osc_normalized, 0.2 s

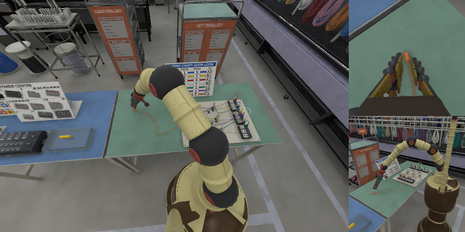R 719 353 90, 33 35 -88, 73 -68 1, 19. Base. Head -13 57. Camera 48 180 894, 52 -12 -84, -22 -98 0

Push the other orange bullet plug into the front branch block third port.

[0.057, 0.083, -0.069, 0.061, -0.049, 0.123, 0.72, 0.000, 0.000, 0.000, 0.000, 0.000]
